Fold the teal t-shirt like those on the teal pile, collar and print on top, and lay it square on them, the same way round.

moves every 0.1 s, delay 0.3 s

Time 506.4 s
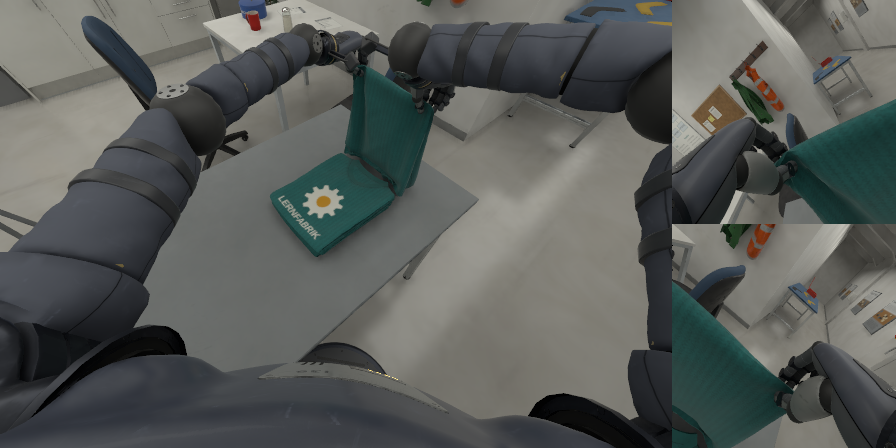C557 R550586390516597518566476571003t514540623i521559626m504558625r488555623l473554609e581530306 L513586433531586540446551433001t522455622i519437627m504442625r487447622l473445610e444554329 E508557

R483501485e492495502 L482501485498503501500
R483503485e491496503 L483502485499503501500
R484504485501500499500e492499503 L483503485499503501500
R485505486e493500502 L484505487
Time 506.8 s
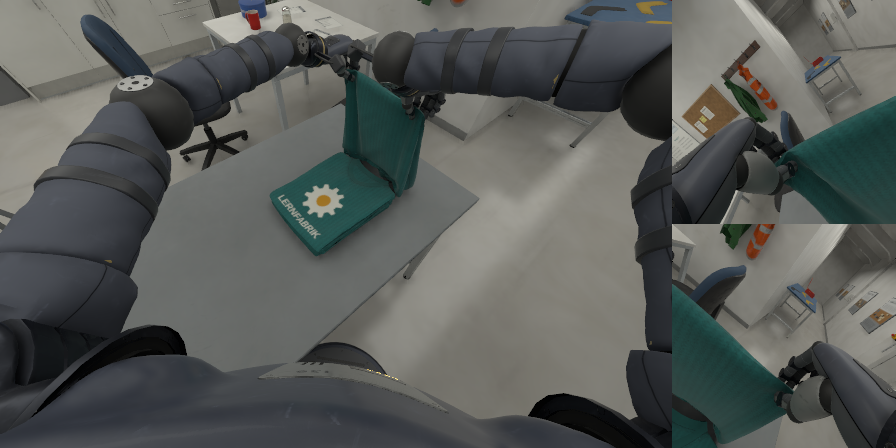C557 R543586384518597519567474570003t514540623i521559626m504558625r488554623l473554609e579529307 L507586427531588536442547434001t522455622i519437627m504442625r487447622l473445610e433551329 E508557

R486505488 L486505489499502500500
R487506489500500499500 L487506489500502500500
R488508489 L488508489500502500500
R488509489501500499500 L488509489
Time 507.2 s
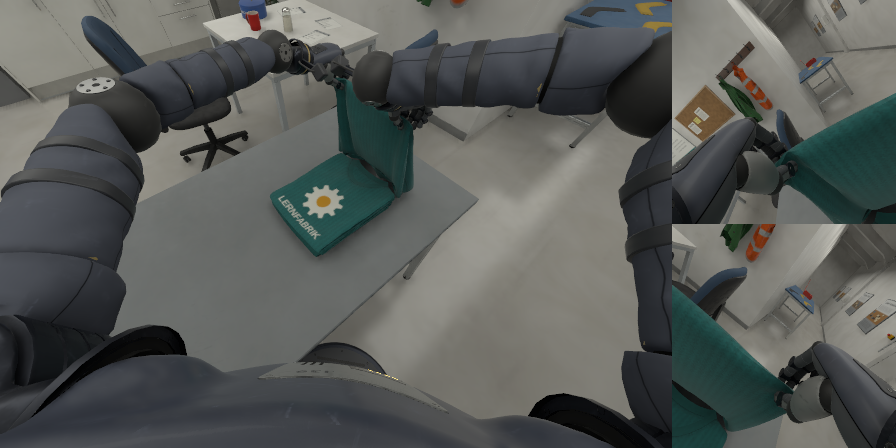C557 R536589378519596520566473570003t514540623i521559626m504558625r488555623l473554609e576529308 L500589421531589534439546435001t522455622i519437627m504443625r487447622l473445610e422551327 E508557

R488510490 L488509489500501500500
R489511490 L488510490500501500500
R489511489501500499500 L488511490500501499500
R489512489 L488512490500501499500
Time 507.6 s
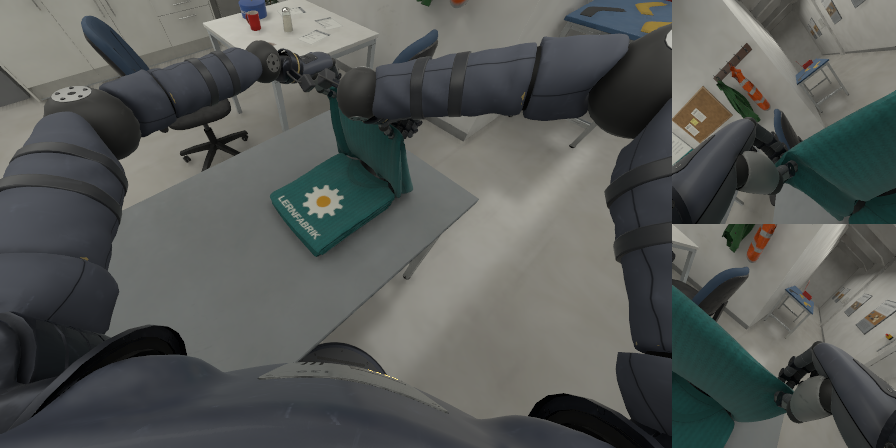C557 R531592374520596521566471570003t514540623i521559626m504558625r488555623l473554609e573530309 L495592417532589533437546437001t522455622i519437627m504443625r487447622l473445610e415553324 E508557

R489513490501499499500 L488513490500501500500
R488513490 L489513490500501500500
R489513490e491504502 L489513491500501500500
R490513490500500499500 L489513491
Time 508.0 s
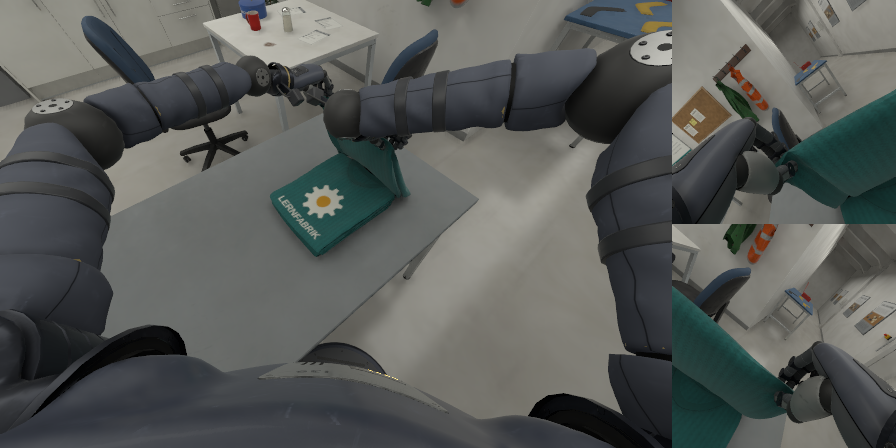C557 R526597370521595522566470569003t514540623i521559626m504558625r488555623l473554609e569533310 L489597413533589533437546438001t522455622i519437627m504443625r487447622l473445610e408556321 E508557

R489514490501499499500 L489514490500501500500
R489514490 L489513490
R489514490 L489513491500501499500
R490513491501500499500 L489513491
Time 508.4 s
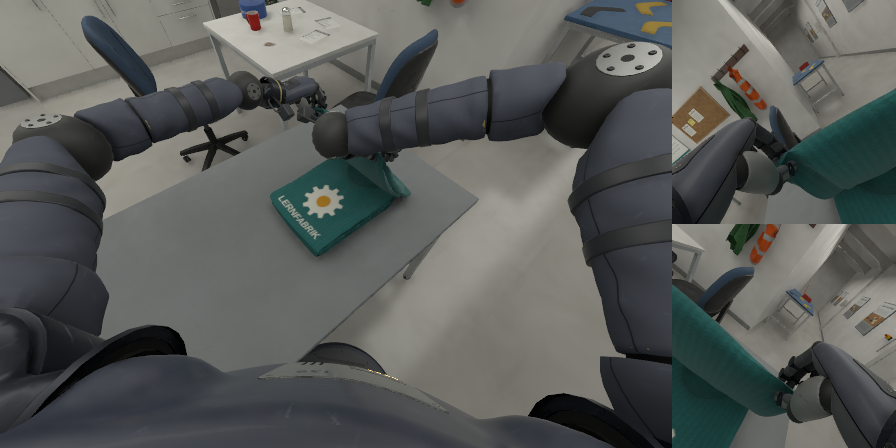C557 R521603366522595523564469570003t514540623i521559626m504558625r488555623l473554609e565536312 L485603409533589532436546439001t522455622i519437627m504443625r487447622l473445610e403559318 E508557

R490513491501499499500e493513502 L489514491500501500500
R489512490501499499500e496520502 L489513491
R489513490e495525502 L490512491500501500500
R489513490501500499500e495525502 L489512491501501499500
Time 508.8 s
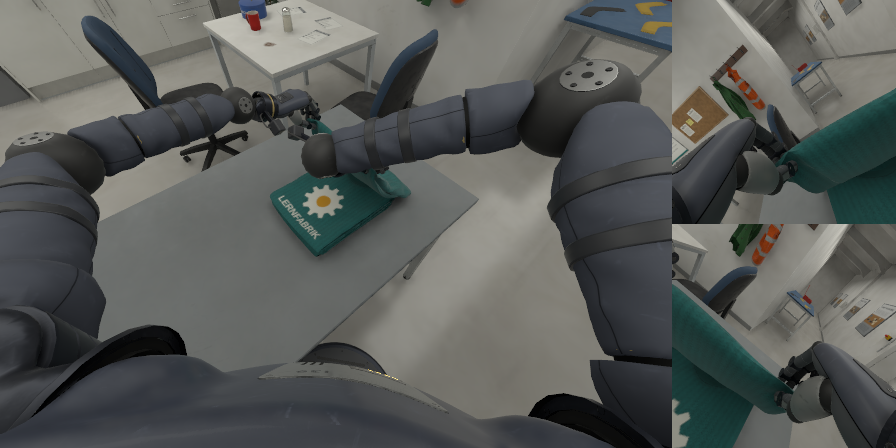C557 R517609362522594524563467570003t514540623i521559626m504558625r488555623l473554609e561540313 L480609405534588532435547440000t522455622i519437627m504443625r487447622l473445610e398563315 E508557

R489513490e495525500 L489513491
R489513490501499499500e497526499 L489513491
R490512491e497526498 L490512491501501499500
R491513491501499499500e494524498 L490513491
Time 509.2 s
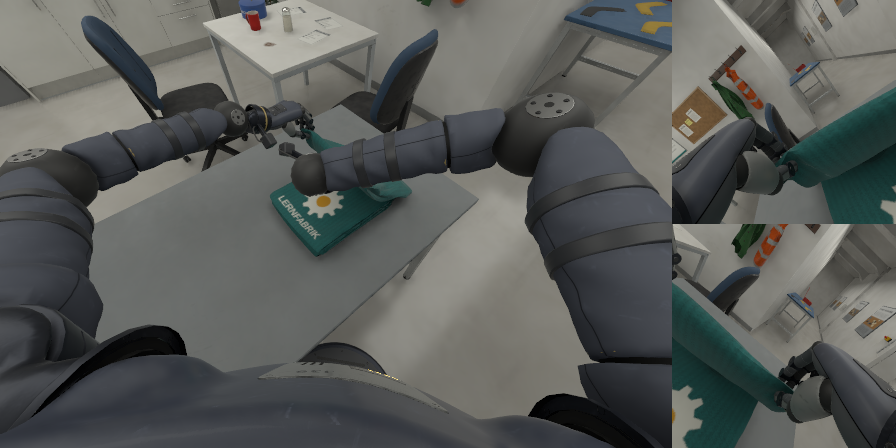C557 R511614357523594526562465570003t514540623i521559626m504558625r488555623l473554609e558551313 L475614400536588532435548442000t522455622i519437627m504443625r487447622l473445610e393569310 E508557

R490514491502499499500e493524497 L489515491500501499500
R489513491e493524496 L489513492501501499500
R489513491501499499500e492524495 L489513491501501499500
R490514491501499499500e493525494 L490514491501501499500
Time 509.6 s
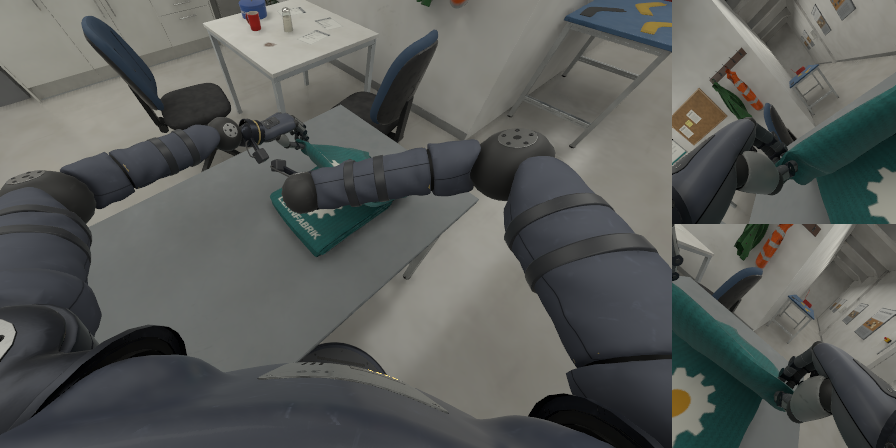C557 R508620354524593527561464571003t514540623i521559626m504558625r488555623l473554609e556560313 L471620397537587533434549443000t522455622i519437627m504443625r487447622l473445610e391573306 E508557

R490514491 L490513491501500498500
R490514491502500499500 L490514491501500498500
R490513491 L489514491
R490513490502500499500e485504498 L489514492501500499500
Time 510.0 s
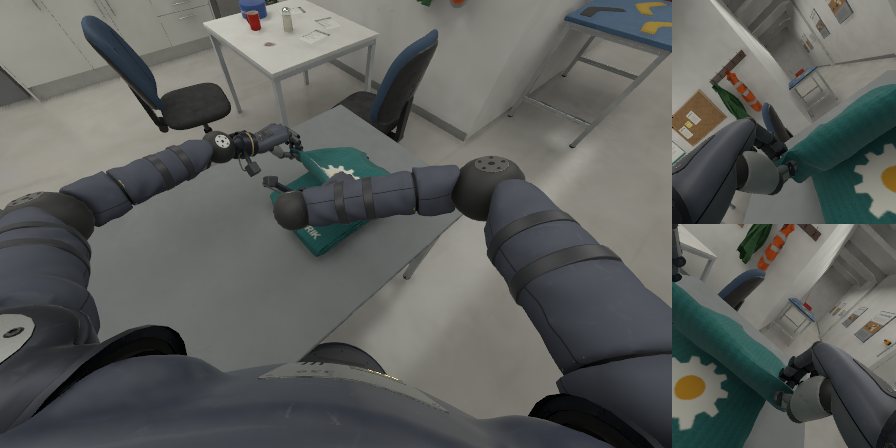C557 R503626351525592529559462571003t514540623i521559626m504558625r488555623l473554609e553571311 L467626393538586533434551444000t523455622i519437627m504443624r487447622l473445610e389580301 E508557

R490513491e486502498 L490513492502500499500
R490513491502500499500e485504497 L491514491502500498500
R491514491502500498500e485506496 L490514491
R490514490e484506496 L490514491501500498500
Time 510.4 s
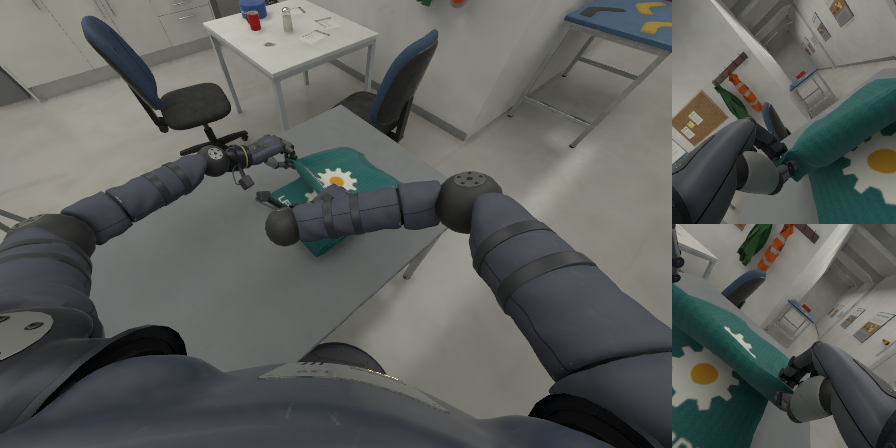C557 R499632347526591531559460570003t514540623i521559626m504558625r488555623l473554609e548575309 L462632390540585534435553445000t523455622i519437627m504443625r487447622l473445610e387586295 E508557

R490514491502500499500e484506495 L490513492502500498500
R491512492502500498500e485505495 L491513492502500498500
R492510492e487505495 L492510493
R494508494501500499500i499480492e491505496 L495508494501500499500
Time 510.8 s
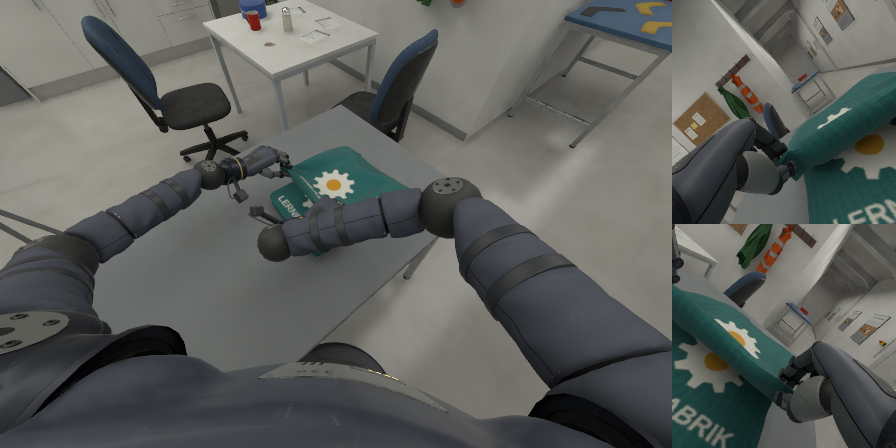C557 R495638343528590533558457569003t514540623i521559626m504558625r488555623l473554609e541577308 L458637386542583536437556446000t523455622i519437627m504443625r487447622l473445610e387592289 E508557

R496506496e494504497 L496506497
Rr500497499 L498503498500500499500
Rl500499500
hold
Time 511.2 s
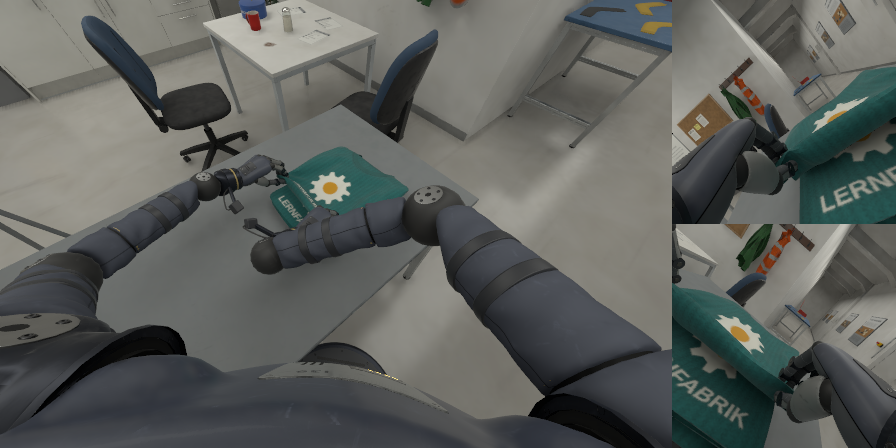C557 R492642340530589535557454568003t514540623i521559626m504558625r488555623l473554609e536579306 L455642383544581538438559448000t523455622i519437627m504443625r487447622l473445610e387597284 E508557

hold
L500500500
hold
R501500499
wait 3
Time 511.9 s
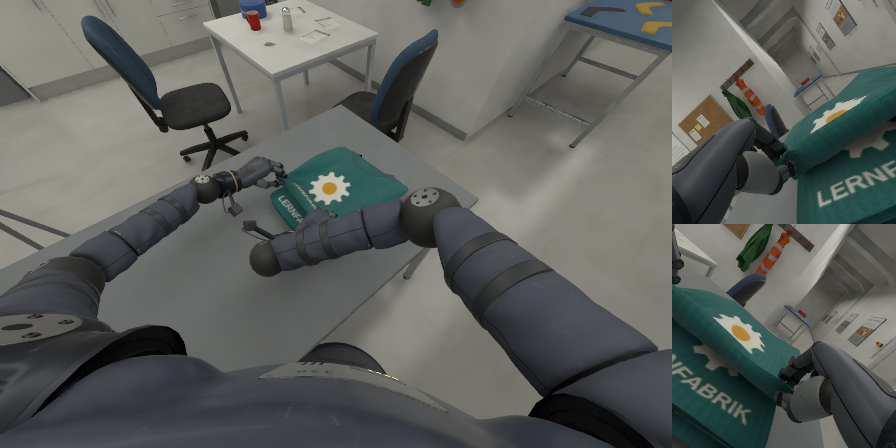C557 R491643340530589536557454568003t514540623i521559626m504558625r487554623l472553609e535580305 L454643383545581538438559448000t523455622i519437627m504443625r487447622l473445610e387598284 E508557

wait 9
R499500499500499500500 L499500499
R498500498500498500500 L498500498
R497500496500497500500e502504499 L496500497501500499500
R496501495500496501500e504506498 L495501495
R495502495499496501500e504507498 L494503494501500499500
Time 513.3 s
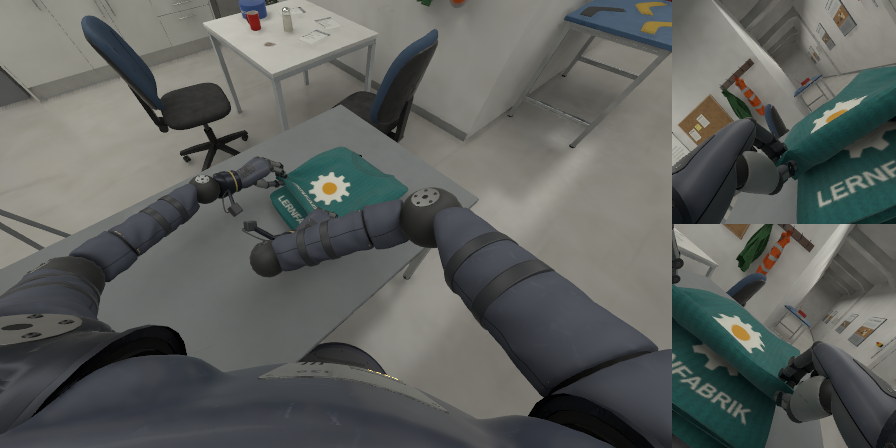C557 R491643340530589536556454568003t514540623i521559626m504558625r487554623l472553609e535580305 L454643383545581538438559448000t523455622i519437627m504443625r487447622l473445610e387598283 E508557

R494503495499495501500e503507498 L494503494501500498500
R494504494499495501500e503507498 L494504494501500498500
R493504494500494501500e503507497 L493504495502500498500
R493505494499494500500e503508496 L493506495502500498500
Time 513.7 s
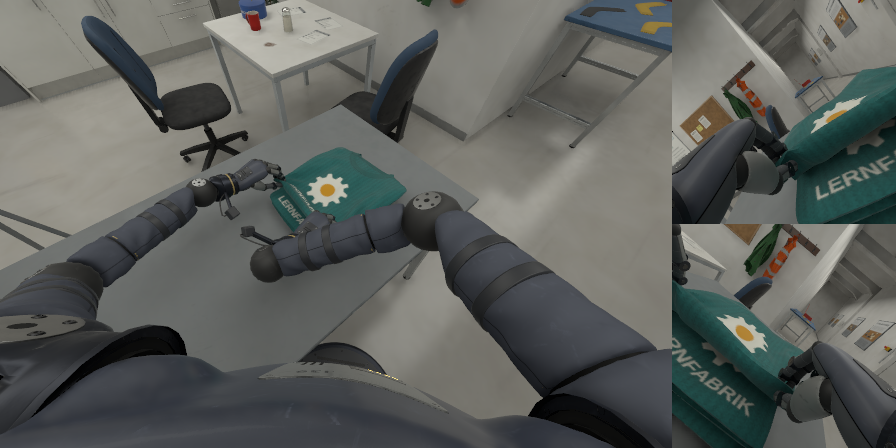C557 R489644338527589536553455572003t514540623i521559626m504558625r487554623l472553609e536582305 L452644381546580539439560449000t523455622i519437627m504443625r487447622l473445610e387599281 E508557

R494507494499495500500e502509496 L494508494502500498500
R495509494499495501500e502509496 L495509494502500498500
R495509495500496501500e503509496 L494509495501499498500e507513491
R496507496500497500500e502508496 L496507496501500498500
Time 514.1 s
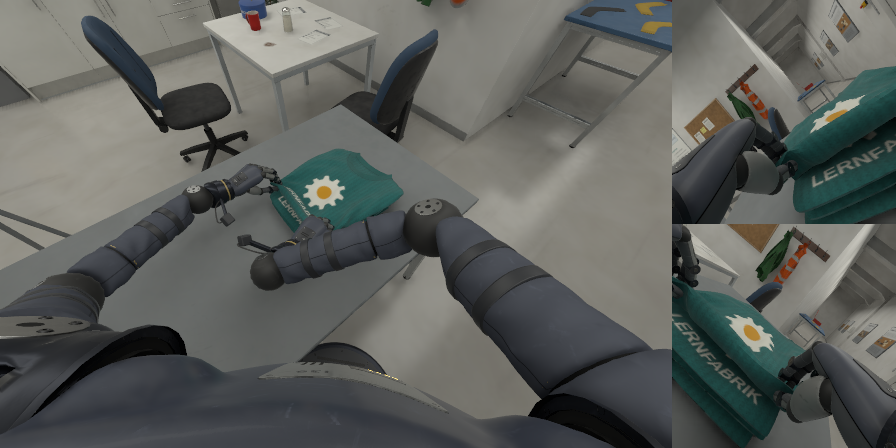C557 R486646336523590537547456576003t514540623i521559626m504558625r487554623l472553609e538585303 L450646379548577541441563450000t523455622i519437627m504443625r487447622l473445610e387602277 E508557

R497505498500498500500t504529486e502508496 L497506497501500499500
Rr500498499e503505497
hold
R500501499499499500500m500490496r500498499
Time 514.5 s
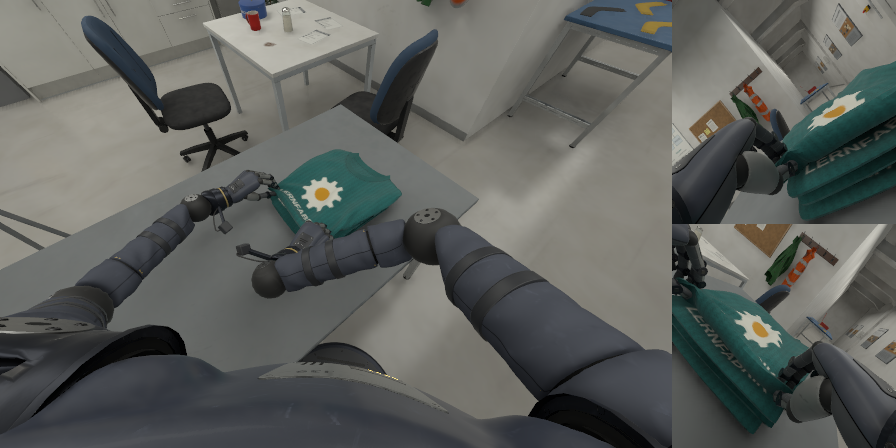C557 R484649334521590538543457579003t515540623i521559626m504558625r487553623l472553609e538589302 L448649377551575543443566452000t523455622i519437627m504443625r487447622l473445610e390607274 E508557

hold
hold
Ri499479491
hold
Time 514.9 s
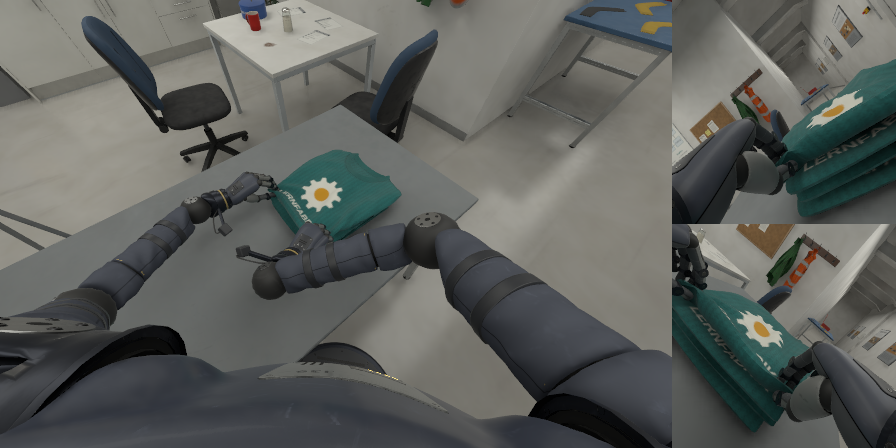C557 R484650334520590538542457580003t515540623i521560626m504558625r487553622l472553609e539590301 L447650377551574544443567452000t522455622i519437627m504442625r487447622l473445610e390607273 E508557

Rt503530485
Ri495480492
hold
Rt502528486i495481492 Lt497477488i501522492
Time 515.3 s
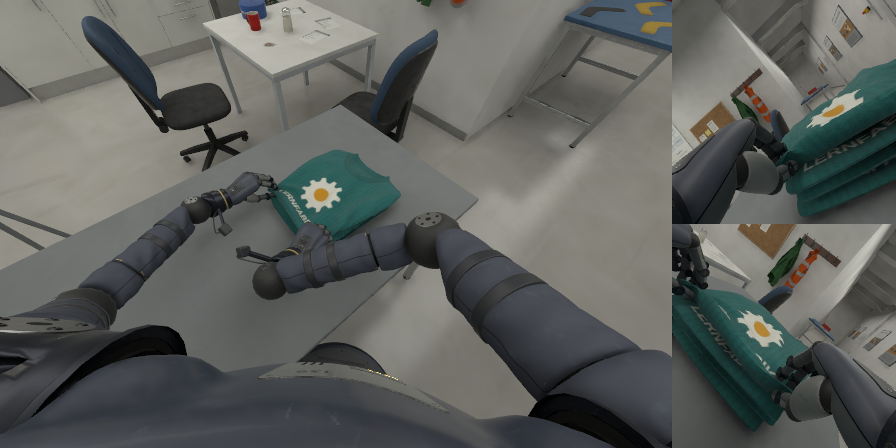C557 R484650334520590538542457580003t518540624i525559626m503557625r487552622l472553609e539590301 L447650377551574543443567452000t522455622i519437627m504443625r487447622l473445610e390607273 E508557

Rt501518493i498486495m501494498r500501500l500502500 Lt495487494i501517494m500505498r500498500l500498500
R500500500499500501500t499500499i499497498m501501499r500508500l499508500e503506498 Lt493505501i501507498m500498500r500492500l500495500
R500499499t499492501i500502499m501504500r501507499l500509500e504508496 L499501499t492512502i501502499m500496501l500495499
R499498499t499491501m501505500r500508500e502507496 L499500499t492514502i501499499m500494501r500491500l500492500
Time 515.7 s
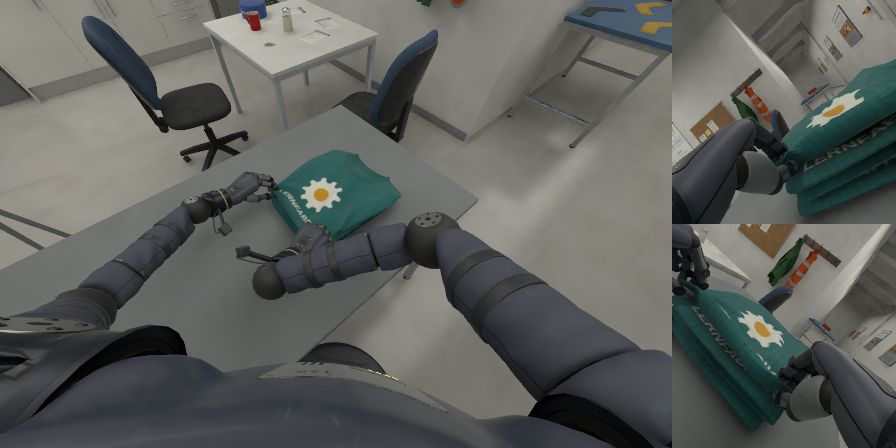C557 R484650334520590538542457580003t516540624i521560626m503557625r487552622l472553609e539590301 L447650377551574543443567452001t523455622i520437627m504442625r487447622l473445610e390607273 E508557

R498497498t499489500i500505499m501508500r500508500l500508500e500506496 L498499498500500499500t495513500i500496499m500493500r500493500l500493500
R498497498t499492500i500505500m500506500l500507500e501506497 L497499498t497511500i500496500m500496500l500493500
R498498497500499500500t500494500i500507500m500506500r500507500l500508500e502506497 L497499497t498513500i500494500m500495500r500494500l500493500
R498497497500498500500t500496500m500504500r500506500l500506500e503505498 L497497498t501506500i500495500m500496500r500495500l500493500
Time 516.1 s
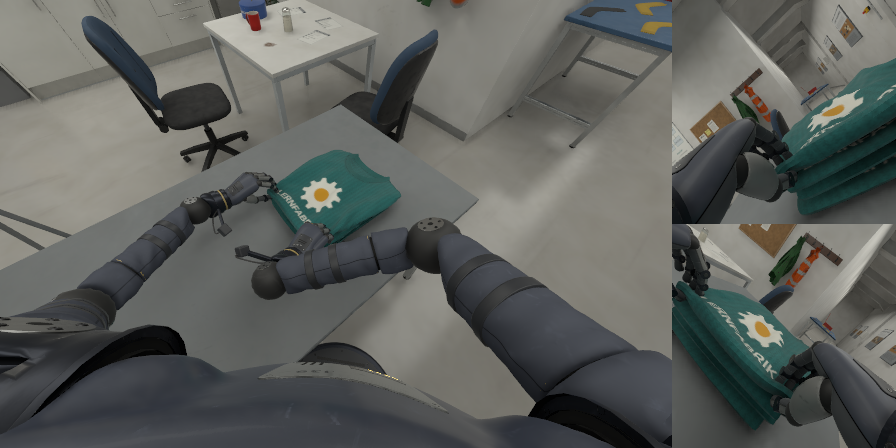C557 R483649333519591537542458581018t515530625i521563625m504563625r487563622l472564609e540593300 L447650376551574543443567452017t515469624i521437625m504436626r487436622l473436609e390607273 E508557

R499495497499498500500i500503500r500504500e504503498 L497496497t502500500
R499493496498497501500e505503499 L495494495l500498500
R497490494498496501500e507502500 L493493493
R497488493498495501500t500499500i500501500m500501500r500501500l501501500e507503500 L491491492t501500500i500499500m500499500r500499500l500499500
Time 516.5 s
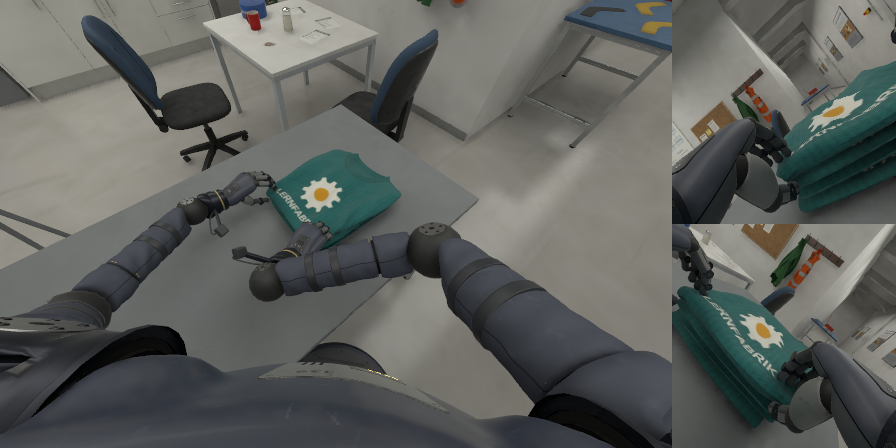C557 R482648332518591537541459581030t515524624i521569625m504569625r487570622l472572609e541595299 L445649375551574543444567452033t514479624i521431625m504431626r487431622l473428609e389607272 E508557

R497486493498494501500e508504498 L490488491499499501500e489493488
R497484492498493501500t500497500i500503500m500503500r500503500l500503500e510505498 L489486489498497502500t500503500i500497500m500497500r500497500l500497500e486489486
R498481491497492501500e512505498 L489483487497496503500e481483485
R500480491496491501500t500496500i500504500m500504500r500504500l500504500e515505498 L488481486497495504500t500504500i500496500m500496500r500496500l500496500e476475486
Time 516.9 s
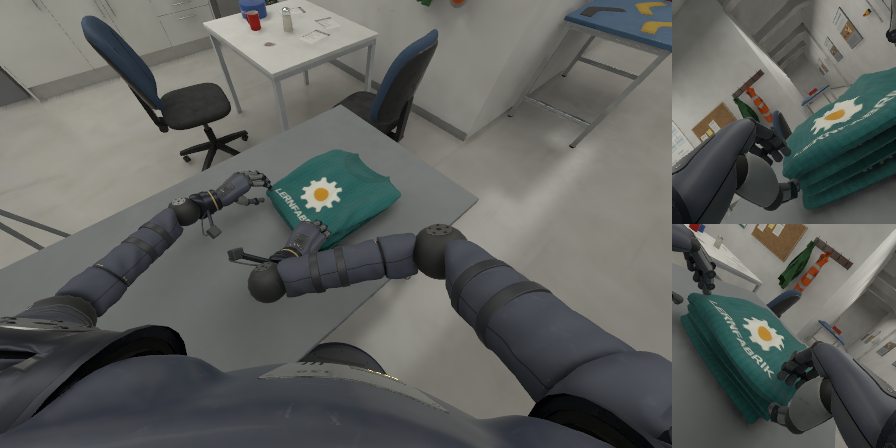C557 R481643330515592535536462585032t515523624i521570625m504570625r487571622l473573609e543596298 L442645372551574543444567452032t515477624i521430625m504430626r487429622l472427609e386605269 E508557

R502479491496489502500e518505498 L488479484496494504500
R504479491496488501500t500495500i500504500m500504500r500504500l500504500e520505497 L488478483495493504500t500504500i500495500m500495500r500495500l500496500
R506479490495488501500i500503500l500503500e520505497 L489478483495492505500i500497500m500497500
R509480490495489501500t500495500i500505500m500505500r500505500l500505500e520503497 L490479483495492505500t500505500i500495500m500495500r500495500l500495500
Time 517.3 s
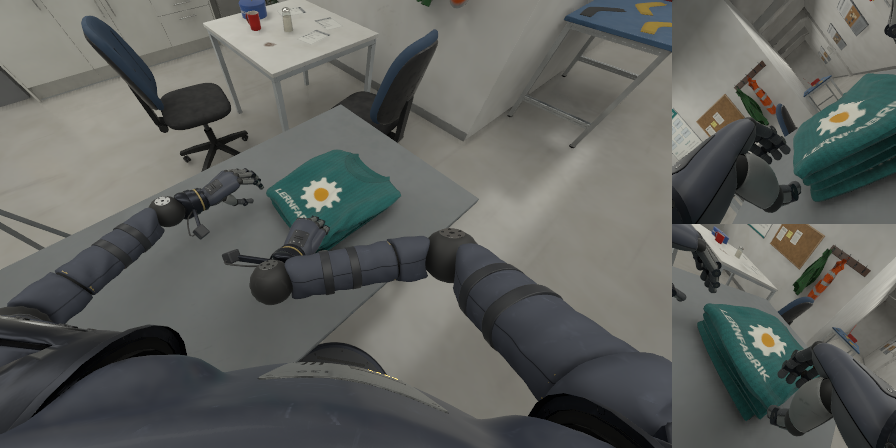C557 R480634325508595532523468592040t515519624i521574625m504575625r487575622l473577609e551598297 L436637366543579543444561444040t515481624i521426625m504426626r487425622l472423609e375593261 E508557

R511481491496489501500e522499500 L491480483495491504500
R512484492496489500500t500495500i500505500m500505500r500505500l500504500 L492481485495491504500t500505500i500495500m500495500r500496500l500495500
R512487493495489500500l500503500 L494484486495492504500
R511490494495491500500t501495500i500505500m500505500r500505500l500505500 L496488489495493503500t500505500i500495500m500495500r500495500l500496500e495449512
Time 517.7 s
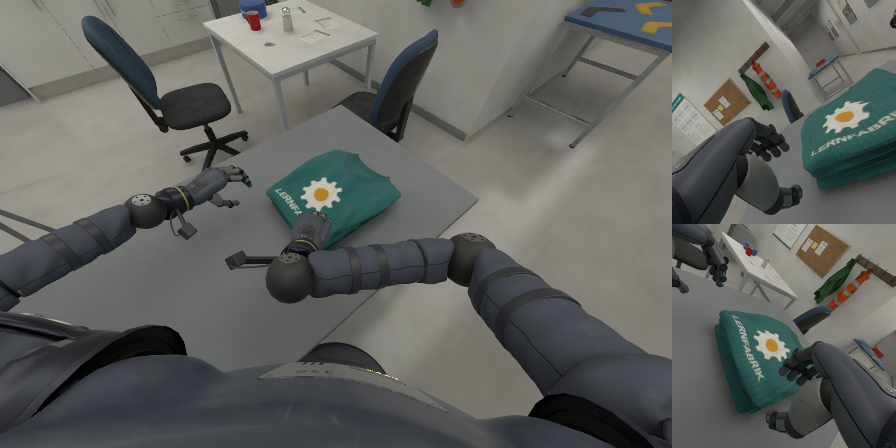C557 R483626321502597526508474596050t514514624i521579625m504580625r487580622l472582609e559599297 L431628358532585542448553433051t515486624i521420625m504420626r487420622l472417609e365573259 E508557

R509492495496493500500r500503500 L498492491496494502500m500497500e500449519
R507495496498496500500t500497500i500503500m500503500r500503500l500503500 L499493494t500504500i500497500m500497500r500496500e503455519
R504497498499498500500t500498500 L500496496l500499500e503475511
R502499499 L500498498500499500500e501491503
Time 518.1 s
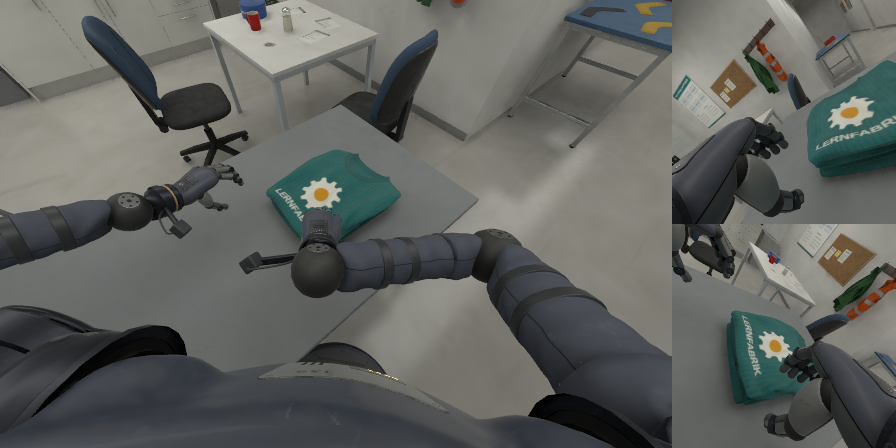C557 R488621318499598519494480598061t515509624i521585625m504585625r487586622l472588609e568597297 L429623353524589539454546424061t515491624i521415625m504415626r487415622l472412609e363551264 E508557

Le500498500
hold
hold
R501500500 L500500500
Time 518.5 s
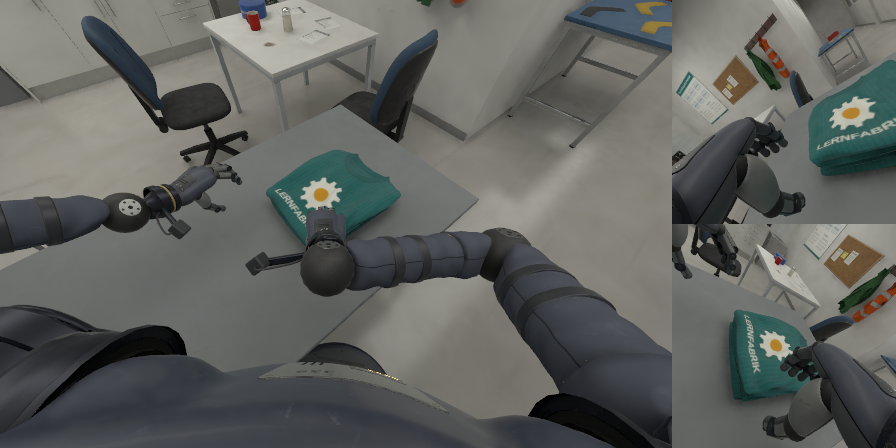C557 R489620317498598519492481598064t515507624i521586625m504586625r487587622l472589609e569597297 L429622352523589539455546423064t515493624i521414625m504414626r487413622l472411609e363544267 E508557

hold
hold
hold
hold
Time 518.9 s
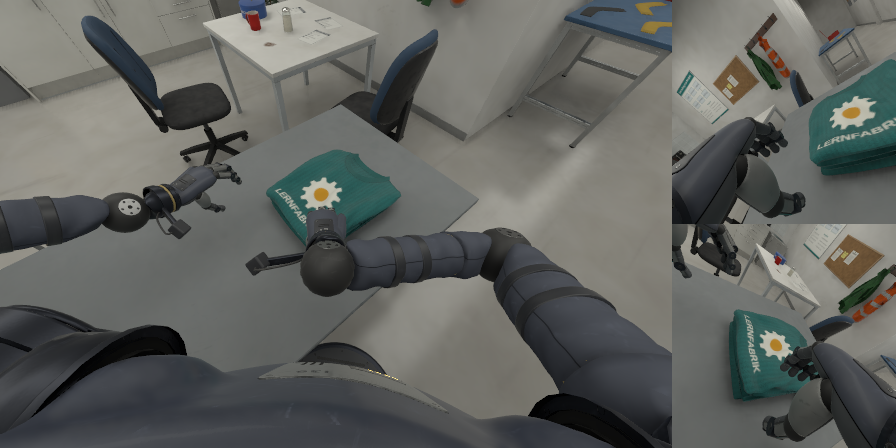C557 R489620317498598519492481598064t515507624i521586625m504586625r487587622l472589609e569597297 L429622352523589539455545423064t515493624i521414625m504414626r487413622l472411609e363544266 E508557

L501500499
hold
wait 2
R505498501t500499500i500501500m500501500r500501500 L500499498499500500500i500499500m500499500l500499500
R511497503t500498500i500502500m500502500r500502500l500501499 L498498496499499500500t500502500i500498500m500498500r501498500l500498499
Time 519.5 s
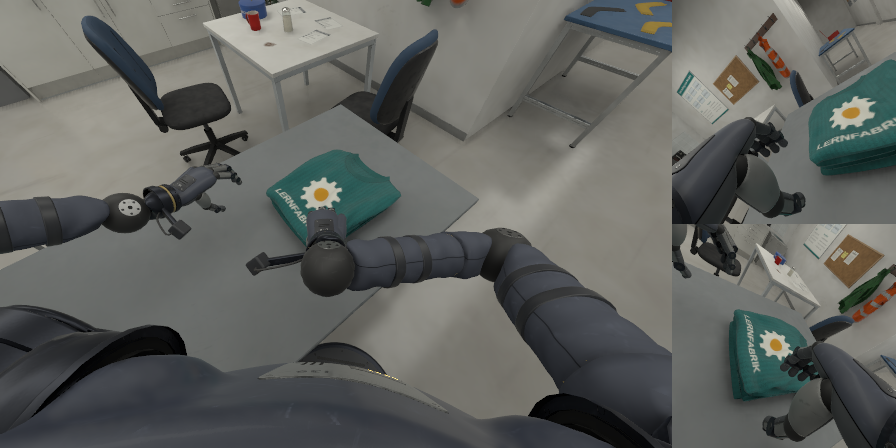C557 R489620317498598519493481598064t515507624i521586625m504586625r487587622l472589609e569597297 L429622352523589539455545423064t515493624i521414625m504414626r487413622l472411609e363544267 E508557

R519496504 L497496494499498501500
R525495505499499500500t500497500i500503500m500503500r500503500l500503499 L496495492498497501500t500503500i500497500m500497500r500497500l500497499
R529493506e531490495 L496495490497496501500
R531493507499499500500t500496500i500503500m500503500r500503500l500506498e534488494 L494495490498496501500t500503500i500497500m500497500r500497500l500495498
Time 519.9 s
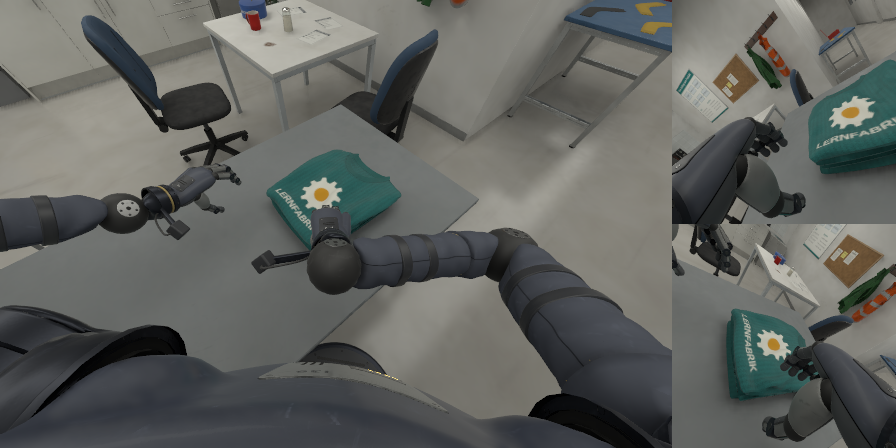C557 R493619318498598519493481598067t515506624i521588625m504588625r487588622l473588610e574596297 L428621350522590539456544422067t515494624i521412625m504412626r488411622l473412610e364539267 E508557

R532493508499499500500e534489491 L493495489498496502500l500497499
R532494508t500497500i500503500m500503500r500503500l500503499e534489488 L493494489497496502500t500503500i500497500m500497500r500497500l500496499
R531494509499499500500t500498500 L494494489497496501500t500503500
R532495509498499499500t500497500i500504500m500504500r500503500l500502499 L494494489497496501500t500504500i500497500m500497500r500497500l500496498
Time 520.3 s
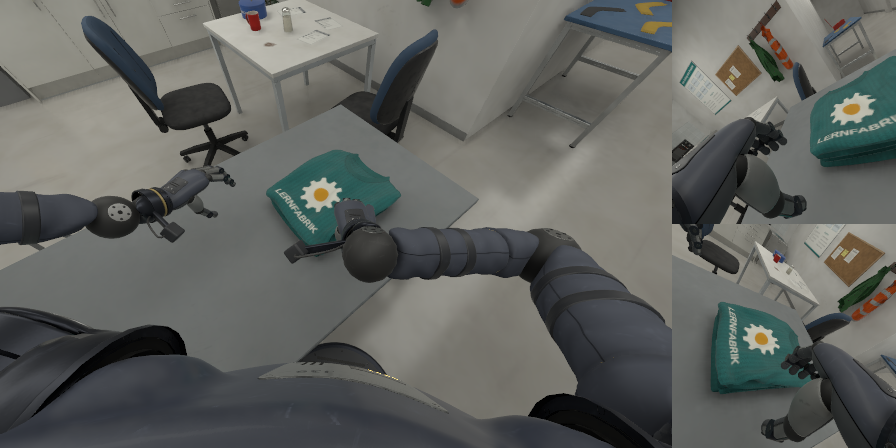C557 R504617321498599517491483598073t515503624i521591625m504591625r487591622l472593608e584593295 L426619347519591537459542419073t515497624i521409625m504409626r488408622l473409608e366532269 E508557

R532495509 L493495489497496502500
R531494510499500500500t500497500i500503500m500503500r500504500l500503499 L494495490497496502500t500503500i500497500m500496500r500497500l499495498
R531495510499499500500m500502500 L494495489497496501500
R531496510499499500500t500497500i500503500m500503500r500503500l499504498 L494494489497496501500t500503500i499496500m500496500r500497500l499495498
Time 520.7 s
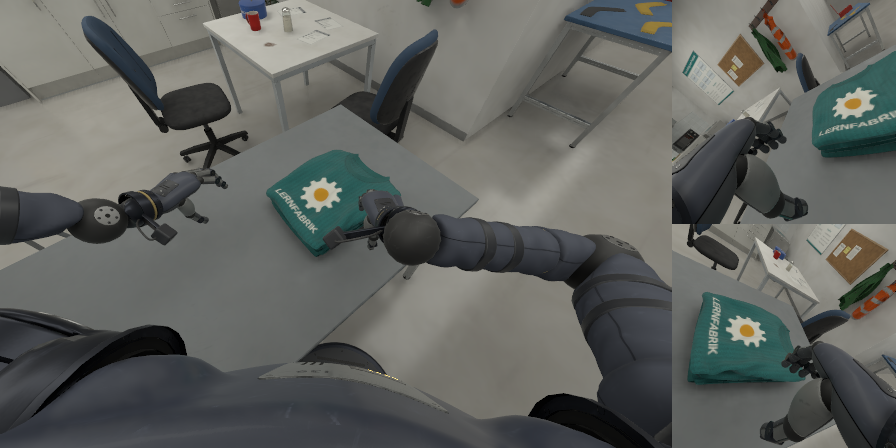C557 R519614325499599515490485598081t515499624i521595625m504595625r487595622l473594607e602587287 L422617341514593534464537414081t515501624i522406625m504406626r488405622l473407608e370520269 E508557

R531496510499499500500e527483480 L493494489497496501500
R531496511t500497500i500503500m500504500r501503500l500503499 L493495489497495501500t500503500i500497500m500497500r500496500l500497499
R531496511499499500500 L494495489497495501500
R531496511t500497500i499503500m500503500r500504500l500502499 L494494489497496501500t500503500i500497500m500497500r500496500l500497499
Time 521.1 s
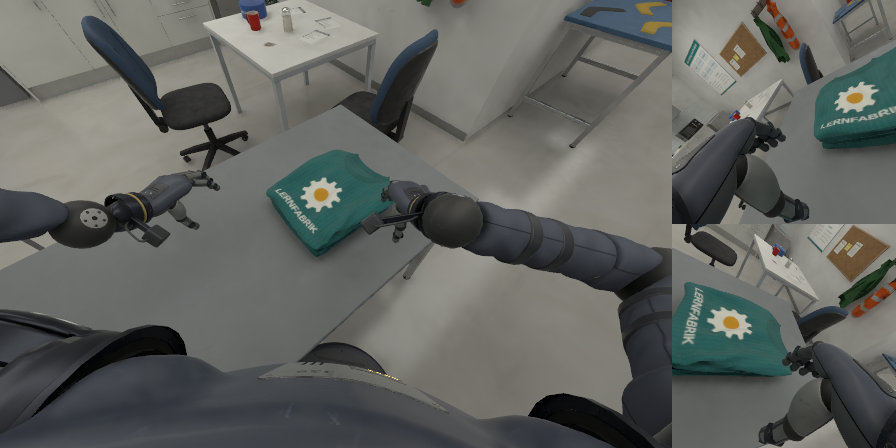C557 R531613329498599513488487598087t515496624i522598625m504598625r487598622l472598606e611583281 L420615337511594531468533411088t515504624i521402625m504402626r487402622l472402605e372514269 E508557

R531496512499500500500m500502500l500502499 L494494489496496501500
R531497512498500499500t500497499i500503499m500503500r500503500l500504498 L494494490496496501500t501503499i500497499m501497499r500497500l500497498
R531497513498499499500 L494495489497496501500
R530497513499499500500t500497499i500503499m500503500r500503500l500502499 L494495489497496501500t500503499i500497499m500497500r500497500l500498499
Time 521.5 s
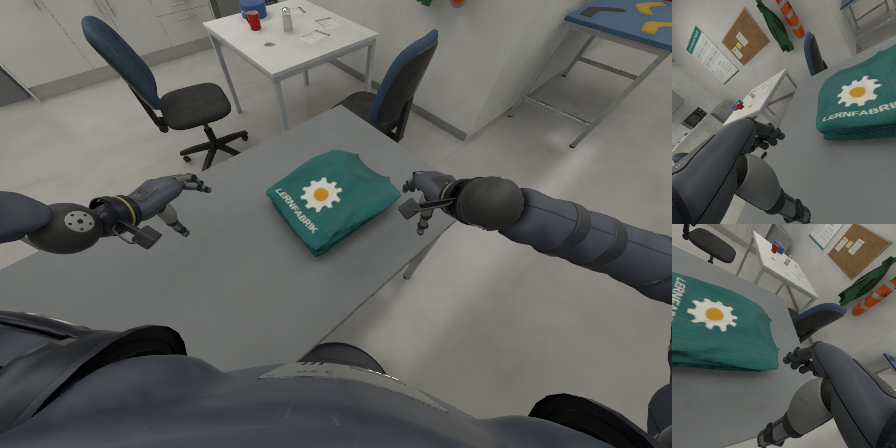C557 R544611334498599512487488598095t515492624i521602625m504601625r488602622l472600605e621576272 L417613332508596527474529408095t514508624i521398625m503399626r487398622l472399604e376507267 E508557

R528498511 L494496490497497501500i500496499l500499500
R524498510499499500500t500498500m500502500l500501499 L495496492497497501500m500498500l500499500
R518499508 L496497494i500498499
R512499506 L498498496498498500500
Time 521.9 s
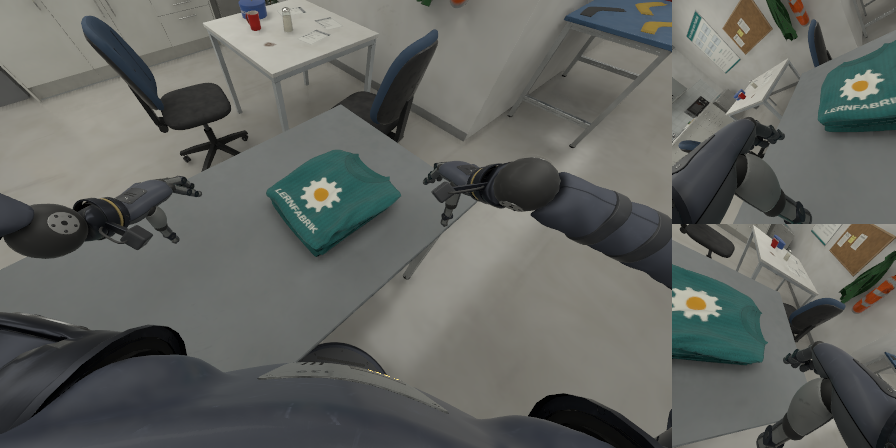C557 R558610340499600510486490599096t515489623i521604625m504605625r488606622l472604603e628570263 L414610327505597523480523405096t515512623i521396625m504395625r487394622l472396603e380500265 E508557

R506500503
L499500499
hold
hold
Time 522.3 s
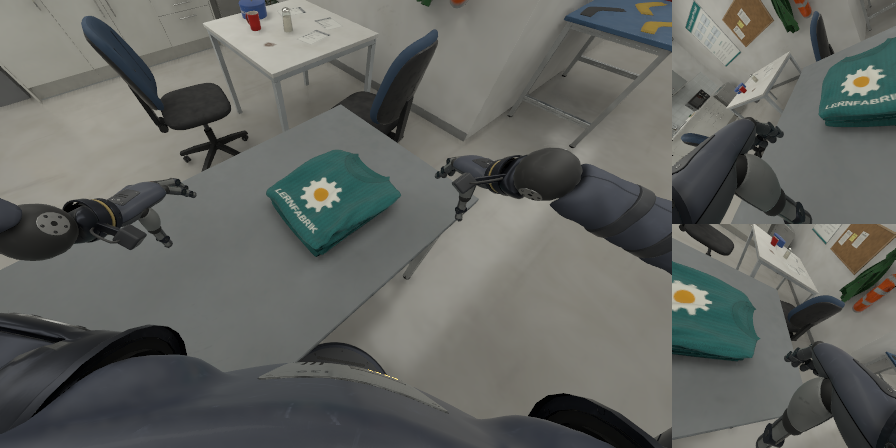C557 R564609342499600509485491598096t515488623i521605624m504606625r487606622l473601604e630569261 L413609325504598520482520404096t515512623i521394624m504394625r487393622l472396602e382497264 E508557

hold
hold
hold
hold
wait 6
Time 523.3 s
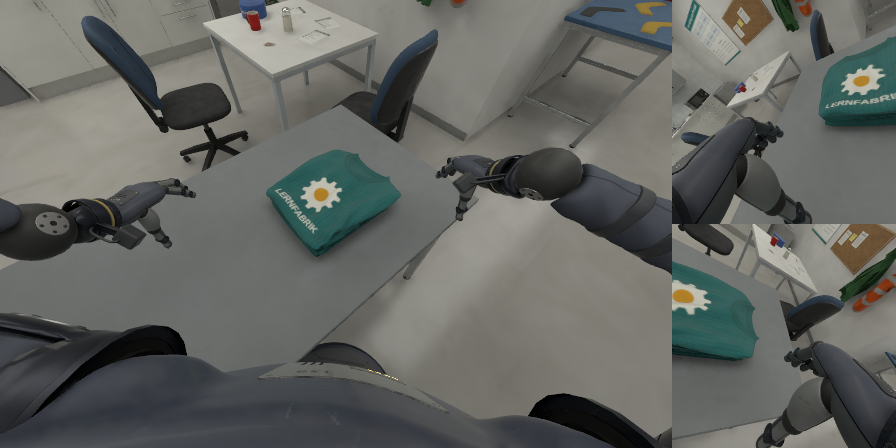C557 R564609342499600509485491599096t515488623i521605624m504606625r487606622l473601604e630569261 L413609325504598520482520404096t515512623i521394624m504394625r487393622l472396602e382497264 E508557

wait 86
Lt514492502i501495498m500497500r500499500
Lt544467499i502483492m500489498r500493498l499498499
Lt558437483i504471481m500471492r498482492l496495497
Lt541416462i504473480m500462483r497477488l492489491
Lt497416453i503483484m500469481r496476484l491487489
Li502491491m500488491r497481484l493487487
Lt485477485i501495494m500494493r498487488
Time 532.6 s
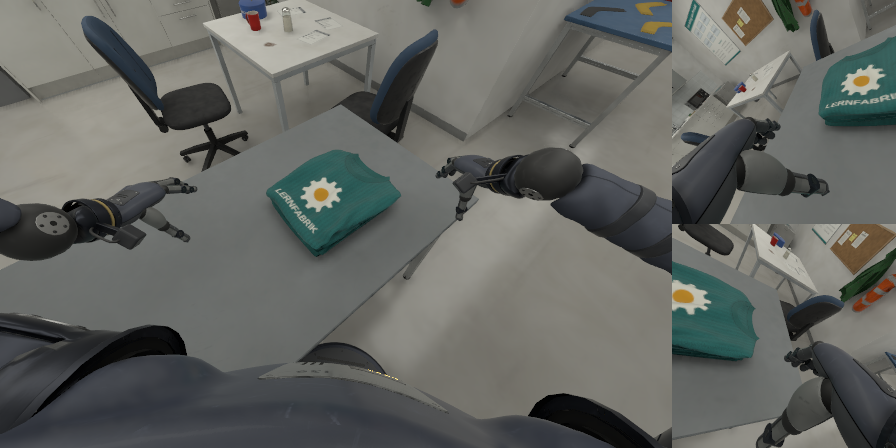C557 R564609342499600509485491599096t515488623i521605624m504606625r487606622l473601604e630569261 L413609325504598520482520404080t570466615i524371612m504371620r486380617l469392600e382497264 E508557

Lt491493496m500496496
Ri500501500 Lt495498500i501496496l499498497
Rt513509503i501506498m500503500r500501500 Lt496498500l499498497
Rt545535498i502517492m500514497r499507498l498504498 Li500499499m500499498
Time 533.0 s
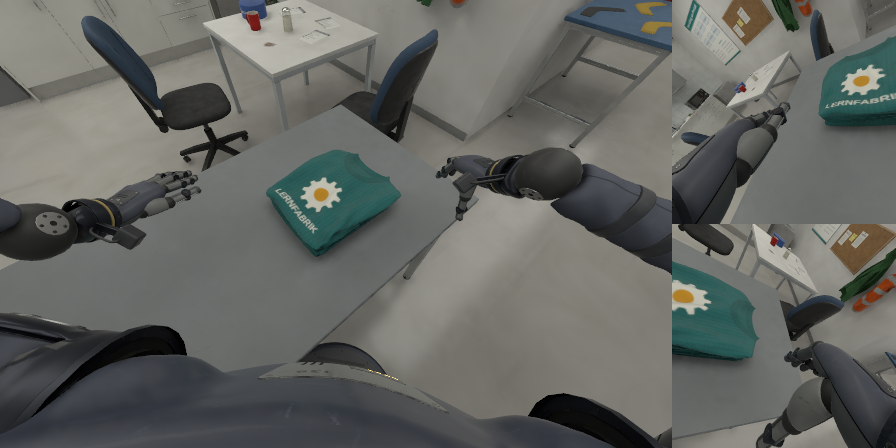C557 R564609342499600509485491599096t515488623i521605624m504606625r487606622l473601604e630569261 L413609325504598520482520404028t560399575i526361603m504349605r482356598l461379588e382497264 E508557

Rt559564482i504530480m500526492r498518492l495510494 Li500499498
Rt541584461i505530477m500534484r497523488l491515489 Li500498497
Rt495583454i503517485m500531481r496524484l491514487 Lt501500500m500499498
Rt481551469m501518487r497520484l493511488 Lm500498497
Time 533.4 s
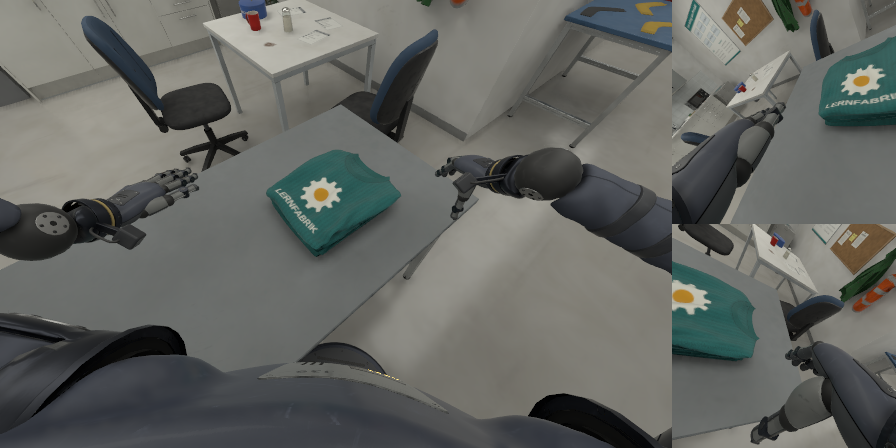C557 R564609342499600509485491599096t534500626i522612621m504611625r487609622l472602603e630569261 L413609325504598520482520404029t556397575i527359600m504346602r482355597l461379588e382497264 E508557

Rt481522488i501504496m501509492r498513488 Lt499500500
Rt490506498 Lm500497497
Rm500501498
R499500500501501501500t497502499l499503496 L503500504502502500500m500497496
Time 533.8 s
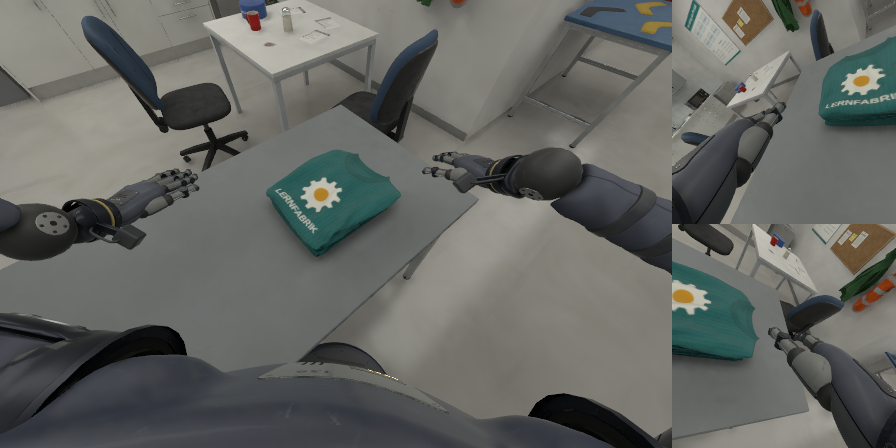C557 R564609342499600509485491599033t565597578i526640601m504651605r483639604l463618591e630569261 L413609325504598520482520404027t557397575i526360601m504349605r482355597l461379588e382497264 E508557

R498500501501503502500 L506500508504504500500m500498497
R497500503502504504500 L508500514506506499500m500500499
R496500504503505505500t501500500e500500500 L511500519508508498500m500501501
R495500504504507506500 L513500523509510497500
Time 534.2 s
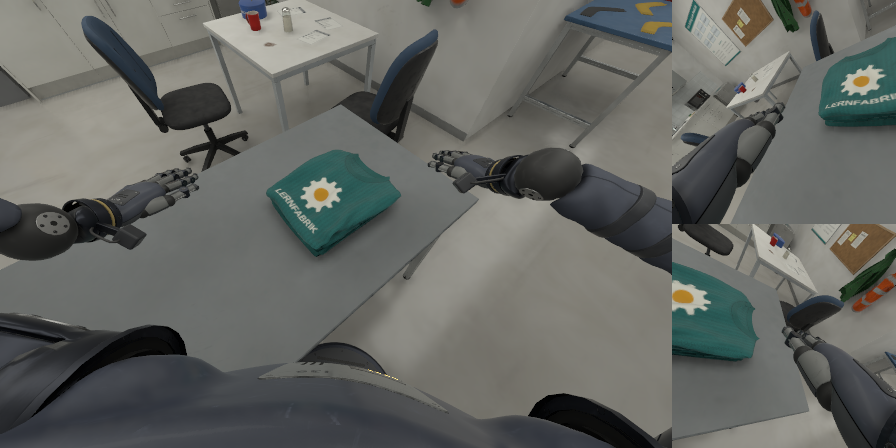C557 R564609342498600509486490599030t556603575i527644597m505653602r482645598l461620589e629569261 L413609326504598521481522404028t555396575i526360601m504346602r482355597l461379588e382498264 E508557

R494500505505508507500t499500500 L514500524509511496500
R493501505504507507500t497501500 L514500525510511496500
R494500505504507507500 L515501525510510496500
R494500505504507507500t499501500 L515501525509510496500
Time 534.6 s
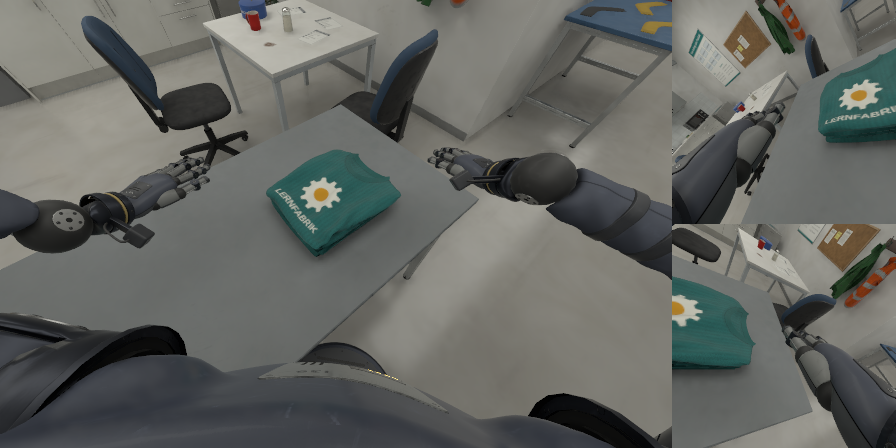C557 R562609344492599514495486599030t557603575i527644597m505653602r482645598l461620588e629569260 L418609334510595530471532410028t555396575i526360601m504346602r482355597l461379588e376505265 E508557

R494500505505507507500t501500500 L514501525508510496500
R494501505505508506500 L514500525508510496500
R494501505504508506500t499500500 L514500523507509495500
R495501504503507506500t500500499 L513500521506508496500
